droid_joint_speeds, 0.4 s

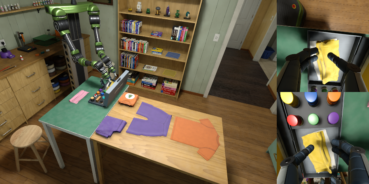R joints -3 26 76 13 -64 160, 687 -172 886, 0 0 -100, -93 -36 0, 46, tips 0 -32 146, 12 31 146, -12 31 146. L joints -29 27 73 -30 -73 -129, 627 -25 878, 0 0 -100, 94 33 0, 24, tips 0 21 145, 12 -20 146, -12 -20 146. Torso joints 658. Base. Camera 1856 -1167 1895, -48 66 -58, 78 62 6

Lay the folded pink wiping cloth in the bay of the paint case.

[0.00, 0.00, 0.01, 0.00, -0.01, 0.00, 0.64, 0.000, 0.000, 0.000, 0.000, 0.000, 0.000, 0.000, 0.000, 0.000, 0.00, 0.00, 0.01, 0.00, -0.02, -0.01, 0.81, 0.000, 0.000, 0.000, 0.000, 0.000, 0.000, 0.000, 0.000, 0.000, 0.000, 0.000, 0.000, 0.000]
